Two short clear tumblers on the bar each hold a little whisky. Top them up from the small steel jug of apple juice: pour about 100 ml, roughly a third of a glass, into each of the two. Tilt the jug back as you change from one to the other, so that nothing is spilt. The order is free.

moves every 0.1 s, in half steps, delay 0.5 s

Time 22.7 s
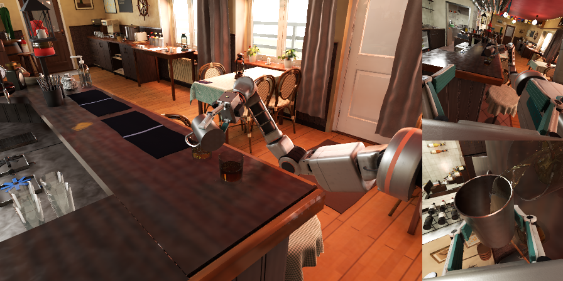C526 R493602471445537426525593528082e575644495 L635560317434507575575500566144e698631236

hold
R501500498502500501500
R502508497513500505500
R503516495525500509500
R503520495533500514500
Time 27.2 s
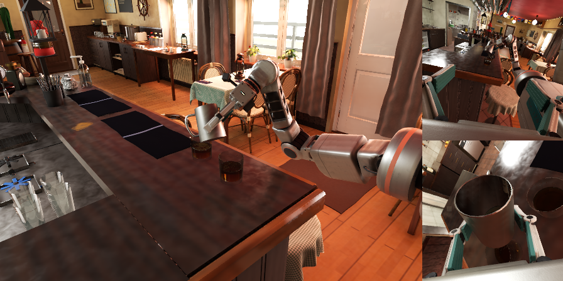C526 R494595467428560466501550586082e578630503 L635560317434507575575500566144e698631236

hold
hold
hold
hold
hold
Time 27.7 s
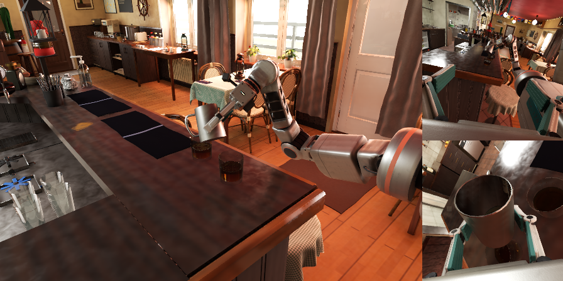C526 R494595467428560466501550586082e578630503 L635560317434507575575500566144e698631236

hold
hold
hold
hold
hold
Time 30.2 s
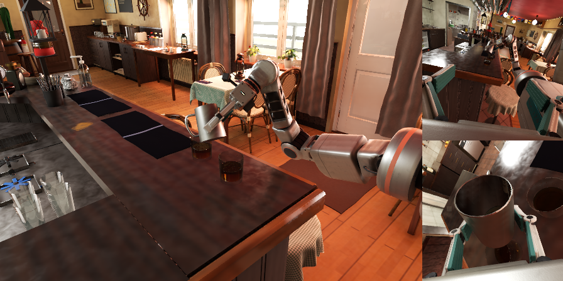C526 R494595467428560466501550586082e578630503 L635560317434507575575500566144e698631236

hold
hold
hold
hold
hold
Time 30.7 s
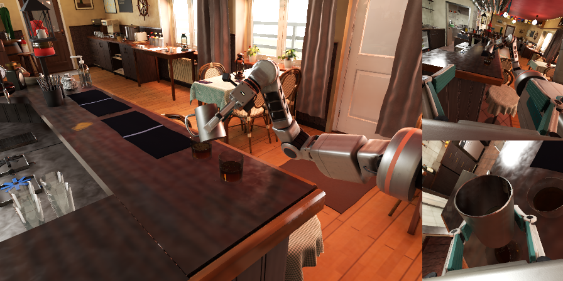C526 R494595467428560466501550586082e578630503 L635560317434507575575500566144e698631236

hold
hold
hold
hold
hold
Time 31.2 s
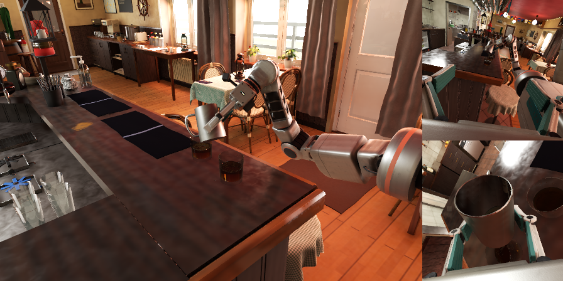C526 R494595467428560466501550586082e578630503 L635560317434507575575500566144e698631236

hold
hold
hold
hold
hold
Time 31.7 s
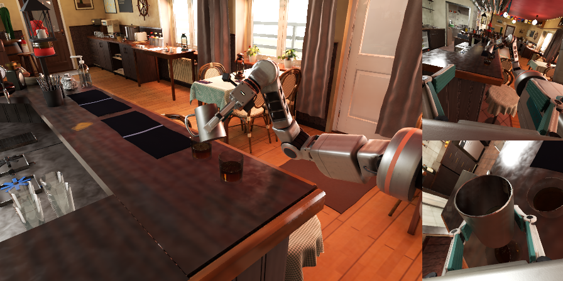C526 R494595467428560466501550586082e578630503 L635560317434507575575500566144e698631236

hold
hold
hold
hold
hold
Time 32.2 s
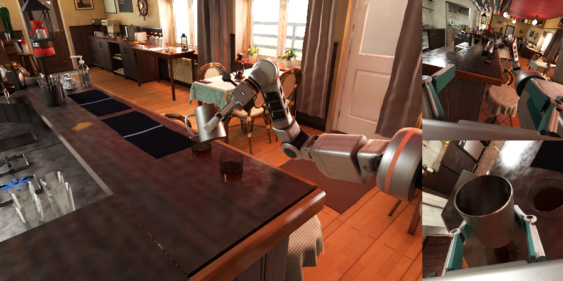C526 R494595467428560466501550586082e578630503 L635560317434507575575500566144e698631236

hold
hold
hold
hold
hold
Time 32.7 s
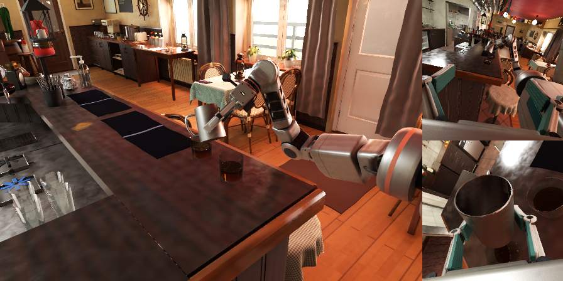C526 R494595467428560466501550586082e578630503 L635560317434507575575500566144e698631236

hold
hold
hold
hold
hold
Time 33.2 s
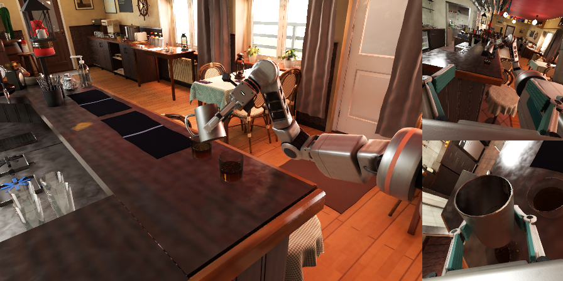C526 R494595467428560466501550586082e578630503 L635560317434507575575500566144e698631236

hold
hold
hold
hold
hold
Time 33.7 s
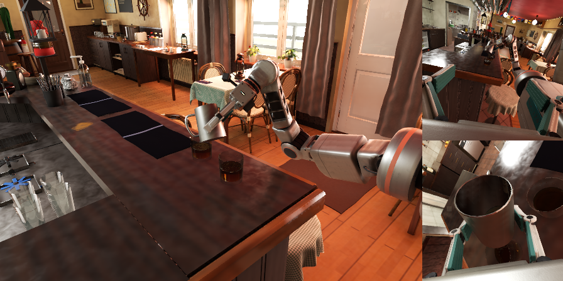C526 R494595467428560466501550586082e578630503 L635560317434507575575500566144e698631236

R499500493503500502500
R494502485507498504500
R489504471513498505500
R480508457518496508500
R471512438525494512500
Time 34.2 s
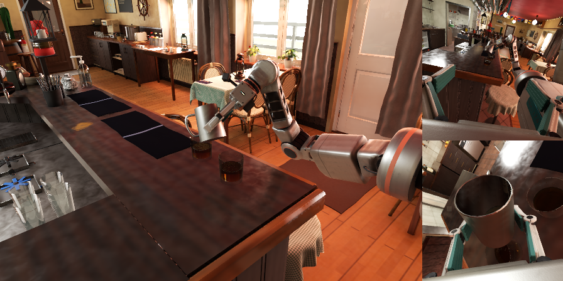C526 R494595467428560466501550586082e578630503 L635560317434507575575500566144e698631236

R461516421531492515500
R453524403536490518500
R448530391538488519500
R445536385537488520500
R444538379533486518500
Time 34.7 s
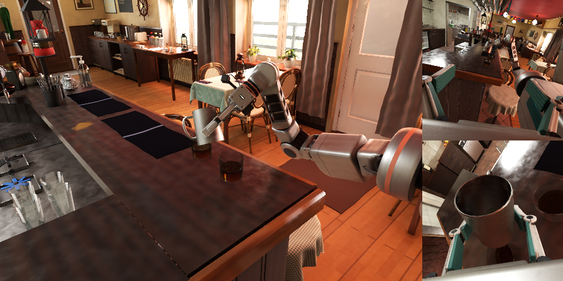C526 R492596462426560470498543590082e577630503 L635560317434507575575500566144e698631236

R445538378529486518500
R444536375523486515500
R447534374517488511500
R447530374511488509500
R451528374506488506500
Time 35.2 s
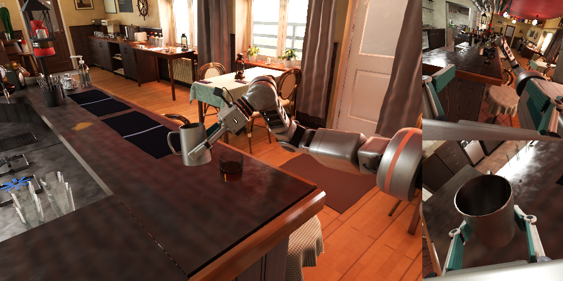C526 R481602441421558480488517598082e574622501 L635560317434507575575500566144e698631236

R454524376503488504500
R458522383499488502500
R462522392499488502500
R465522403
R471524417499492502500
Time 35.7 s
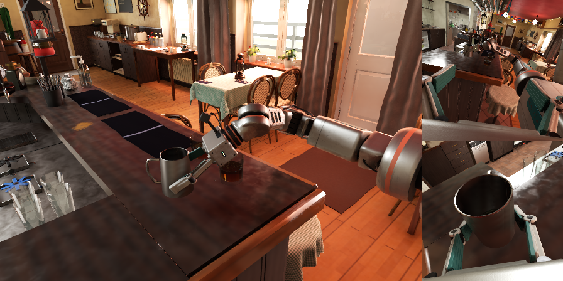C526 R469610415417554482479501598082e567602496 L635560317434507575575500566144e698631236

R478534440
R487542465
R494544485498498499500
R497540496e493520501
R500532500
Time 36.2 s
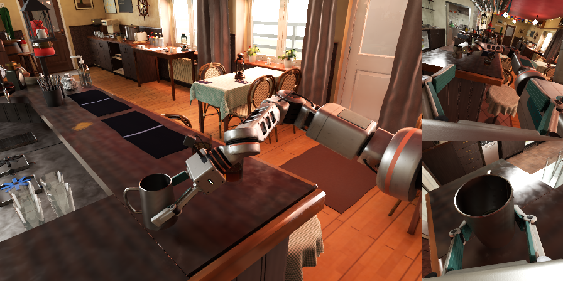C526 R461615391418553477472499596082e559583480 L635560317434508575575500566144e698631236

R500522500
hold
hold
hold
hold
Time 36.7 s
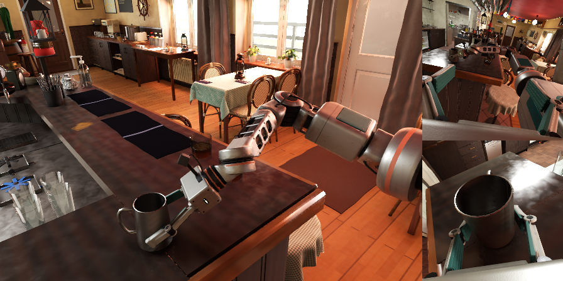C526 R459624385419553474470500595082e556582474 L635560317434508575575500566144e698631236

R500502500500500500533
hold
hold
hold
hold
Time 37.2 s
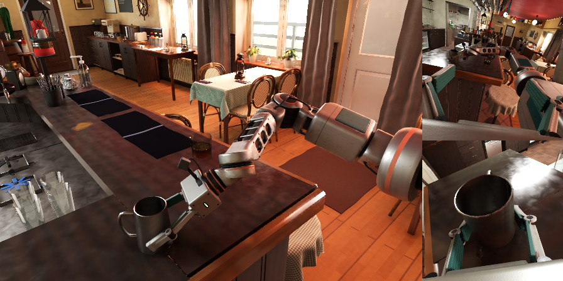C526 R459626385419553474470500595082e555584474 L635560317434507575575500566144e698631236

hold
R503496502500500500529
R510492503
R519484506
R529474509
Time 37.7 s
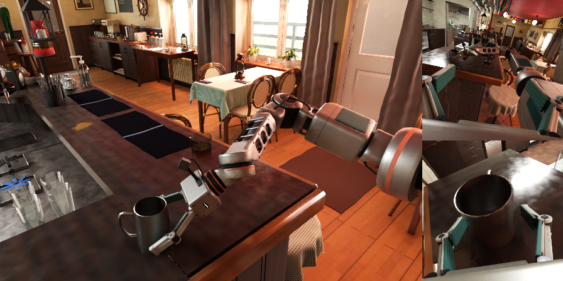C526 R459626385419553474470500595115e555584474 L635560317434507575575500566144e698631236

R542460514
R557448518
R568436522
R576430524
R576430524
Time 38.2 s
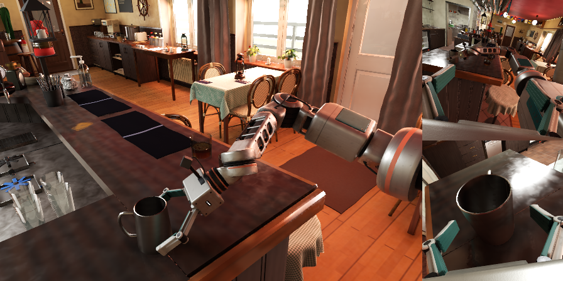C526 R461625386419553474470500595144e556584475 L635560317434507575575500566144e698631236

R571436521
R558446519
R549454516
R537466511
R527476508
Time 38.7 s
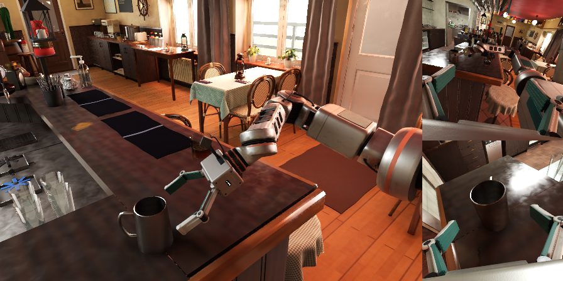C526 R473613390419553474470500595144e561584483 L635560317434507575575500566144e698631236

R516486504
hold
hold
hold
hold
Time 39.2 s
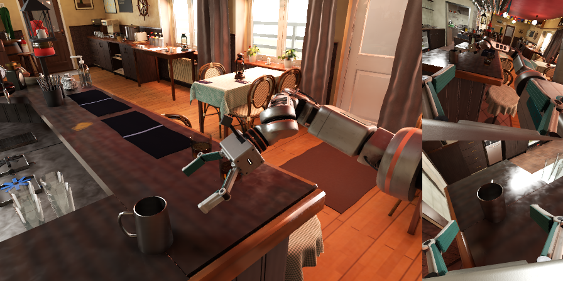C526 R485602393419553474470500595144e565584488 L635560317434507575575500566144e698631236

hold
hold
hold
hold
hold
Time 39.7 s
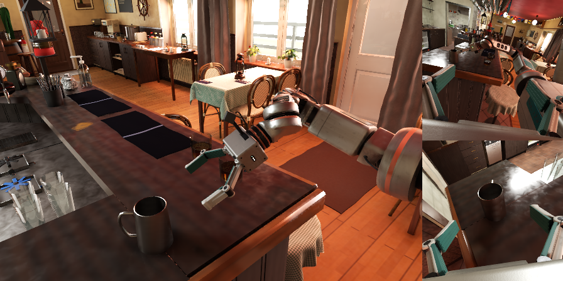C526 R486601394419553474470500595144e565584489 L635560317434507575575500566144e698631236

hold
hold
hold
hold
hold
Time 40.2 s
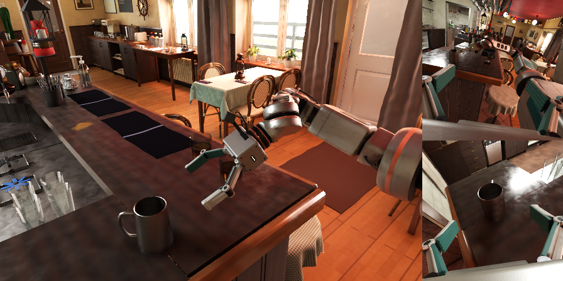C526 R486601394419553474470500595144e565584489 L635560317434507575575500566144e698631236

hold
hold
hold
hold
hold
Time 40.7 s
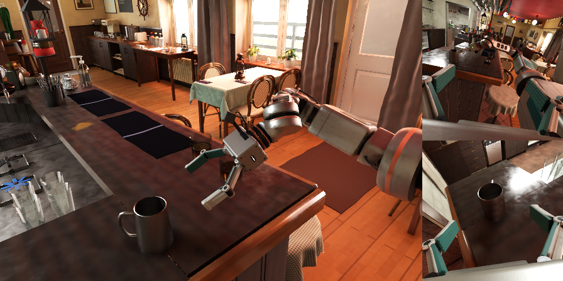C526 R486601394419553474470500595144e565584489 L635560317434507575575500566144e698631236

hold
hold
hold
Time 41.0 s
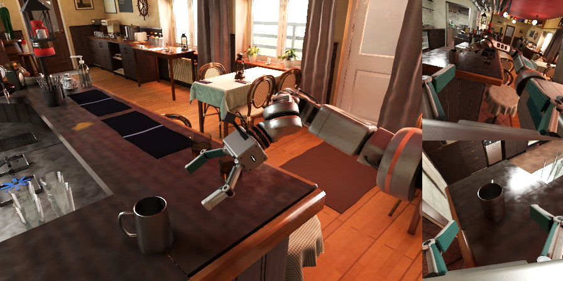C526 R486601394419553474470500595144e565584489 L635560317434507575575500566144e698631236

hold
hold
hold
hold
hold
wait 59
done
